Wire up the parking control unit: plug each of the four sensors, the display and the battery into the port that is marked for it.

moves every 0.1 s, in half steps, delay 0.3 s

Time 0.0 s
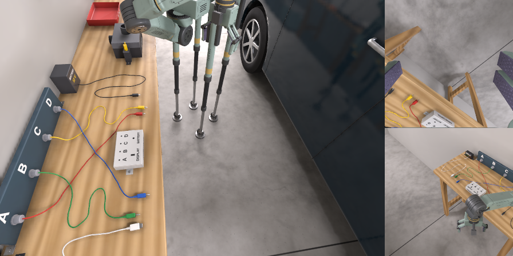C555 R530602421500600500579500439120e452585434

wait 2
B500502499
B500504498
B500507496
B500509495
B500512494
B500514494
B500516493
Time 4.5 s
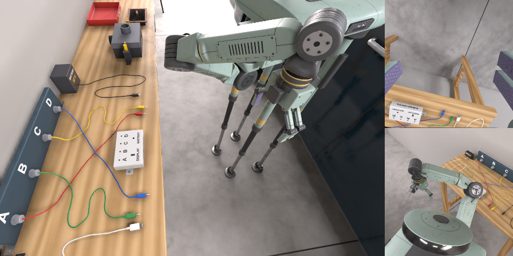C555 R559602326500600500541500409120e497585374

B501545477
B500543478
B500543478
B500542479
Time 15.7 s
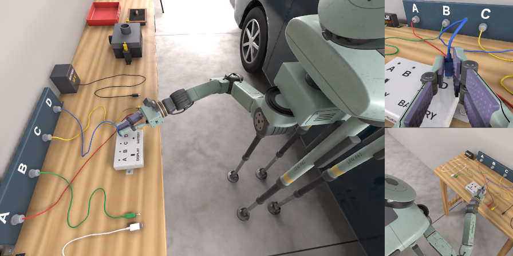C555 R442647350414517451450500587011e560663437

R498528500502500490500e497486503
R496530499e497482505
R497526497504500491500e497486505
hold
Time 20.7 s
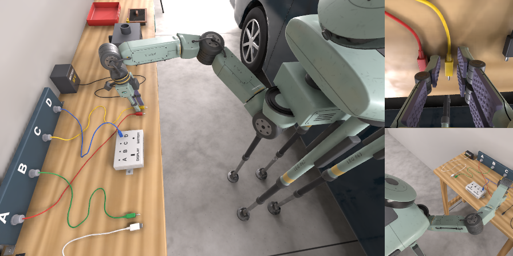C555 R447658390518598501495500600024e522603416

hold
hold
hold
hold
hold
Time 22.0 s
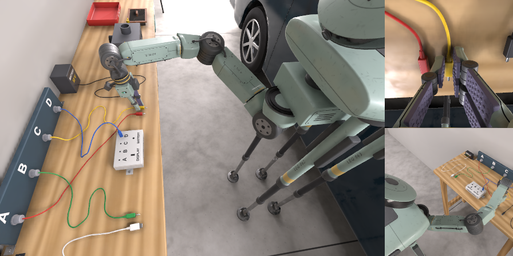C555 R447656390513599500494501600011e527601420

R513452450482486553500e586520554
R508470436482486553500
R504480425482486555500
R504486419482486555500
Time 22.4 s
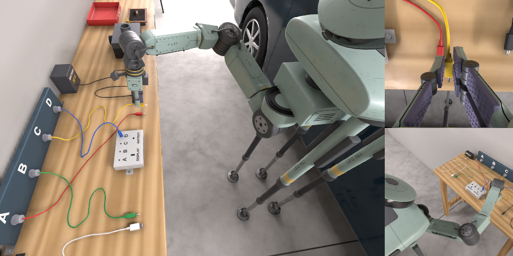C555 R450645384480597491485506599012e544601430

R502486416484486556500
R502488416484486556500
R502488416482486555500
R499488420482486555500
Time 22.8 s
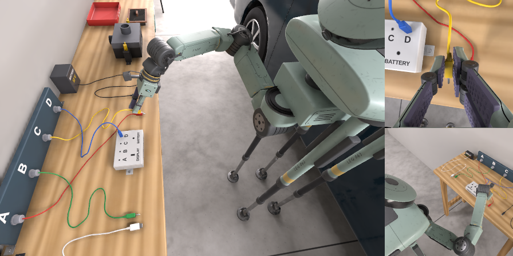C555 R451640368446581476472509596011e556608438

R495492423484486556500e493604513
R476500433484486554500
R459510446485486550500
R458522466487490538500
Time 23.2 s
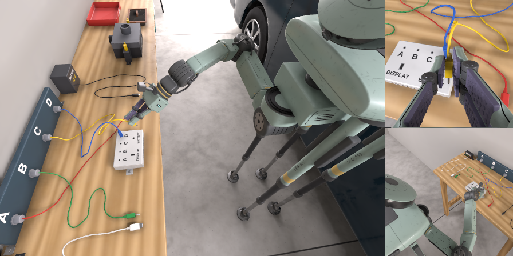C555 R451638352423551463460506591011e558623441

R473530484492494527500
R487522495497498514500
hold
R498502502500500500500
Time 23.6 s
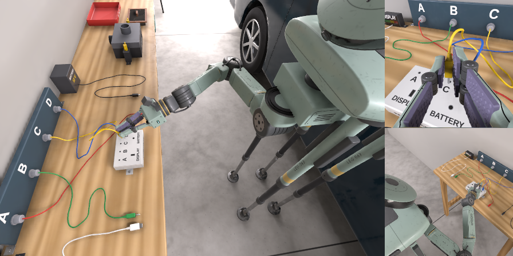C555 R445640342415521452451502587011e553651438

R500500502
hold
hold
R500502500
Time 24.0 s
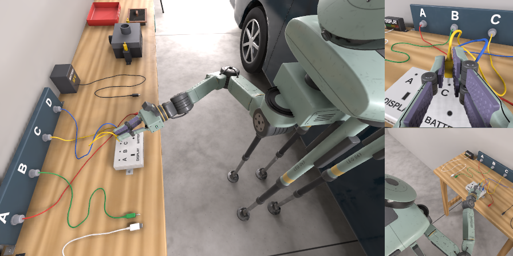C555 R444642342414517451451500587011e553654438

R498504500
R498508500
R498512500
R500514500
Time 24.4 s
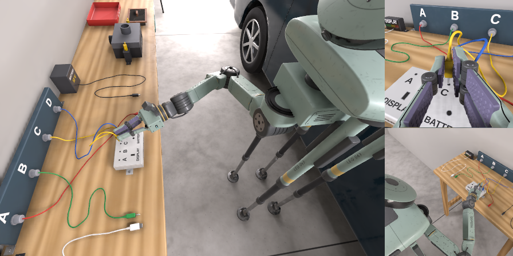C555 R443642342414517451451500587011e553654438

R500514500
R500510500
hold
hold
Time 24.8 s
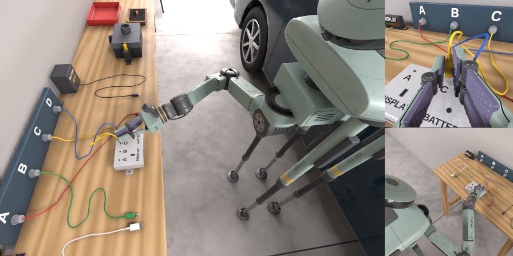C555 R443645342414517451451500587011e554657437

R500512500
R498518500503500497500
R498522500503500495500
R498526500504500493500e499484504
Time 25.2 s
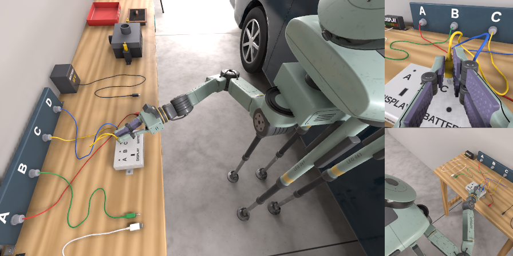C555 R443645342414516451450500587011e554658437

R496532499504500491500
R496536499505500489500
R496542499505500487500
R494546499
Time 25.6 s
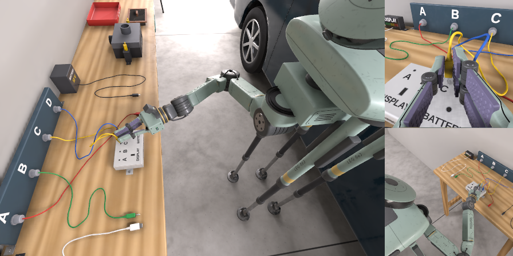C555 R444645342414515451450498587011e554657437

R494542499503500486500
hold
R496536499503500488500
R498528500502500492500
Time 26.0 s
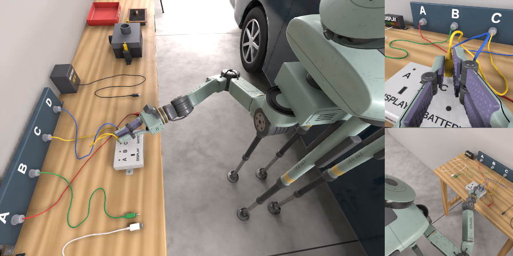C555 R444645342414515451450498587011e554658437

R498522500500502492500
R498516500500502492500
R498516500501500494500
hold
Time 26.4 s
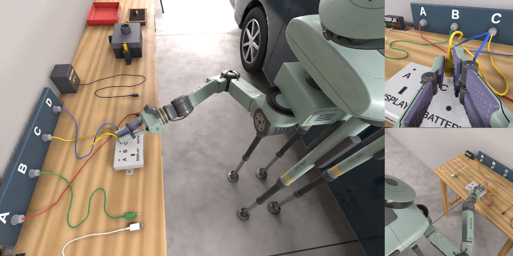C555 R444645342414515451450499587011e555659437

hold
R496520499504500493500
R496524499505500489500
R496528499
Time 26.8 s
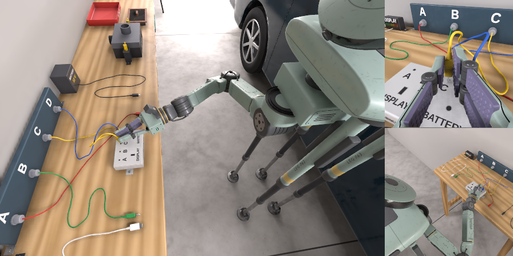C555 R444645342414515451450499587011e555659437

R496534499505500489500
R496538499
R496542499505502487500
R494546499e493482503
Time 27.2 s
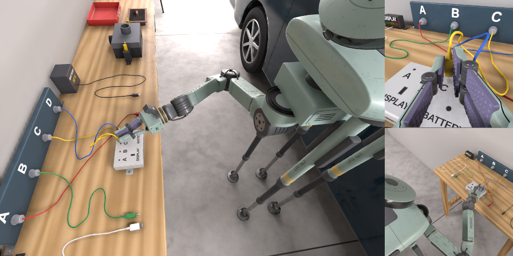C555 R444645342414516451450499587011e554658437

R494550499506500483500e493476505
R494552499e493480503
Re495484503
hold
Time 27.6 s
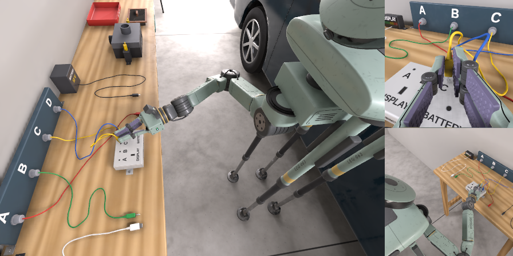C555 R444645342414516451450498587011e554657437

hold
R494554499
R494556499
R492558498
R492560498506502481500
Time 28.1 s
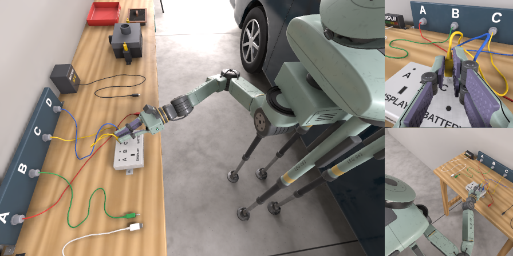C555 R444645342414516451450498587011e554657437

hold
R494508499500500498500
hold
hold
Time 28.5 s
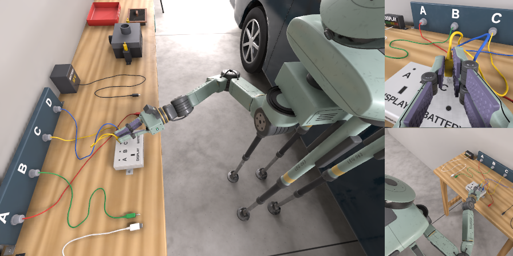C555 R444645342414516451450497587011e554658437

hold
hold
R498506500498500502500
R498502500497500505500
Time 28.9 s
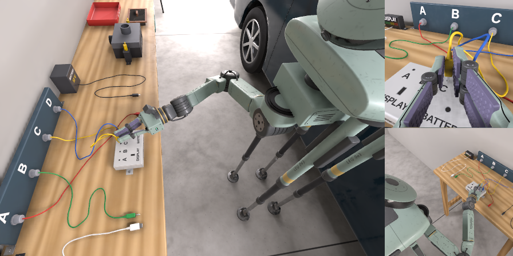C555 R443645342414515451450498587011e554659437

R498500500496500507500
R498500500496500507500
R500498500496500509500e508546483
R502498500496500509500e509554479
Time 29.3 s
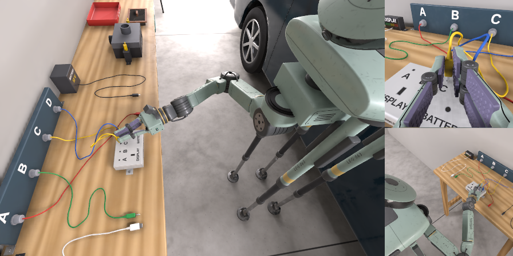C555 R443645342414513451450498587011e555662436

R502500500496500509500
R502500500494500507500e511548478
R500500500494500507500
R500500500496500509500e510548475
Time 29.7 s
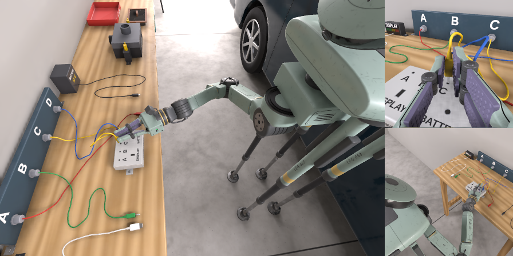C555 R443645342413506451450497587011e557671433

R500502500496500509500
R502500500496502507500e510542475
hold
hold
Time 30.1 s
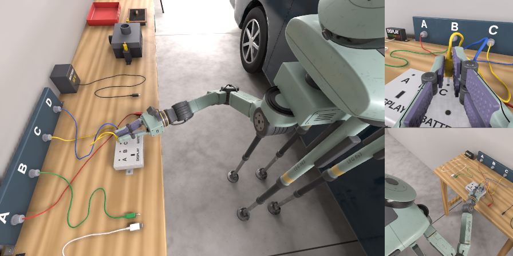C555 R443645342413500450450497587011e559680428

hold
R500504502498498502500e503510495
Re508518492
R500506502
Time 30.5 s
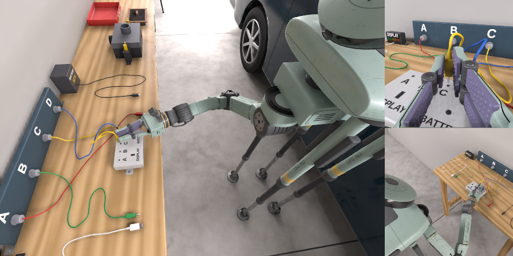C555 R444645342413497451451497587011e559683426

R500506500e505518487
R500510500e505520485
R500510500e505520487
R500510500500500498500e502514490
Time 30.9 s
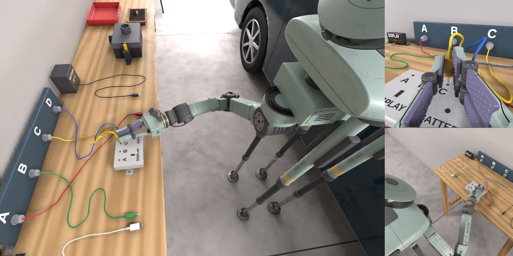C555 R444646342413496450450497587011e560686424

R498512500503500497500e500510492
R496510499503500497500
R498510500
hold
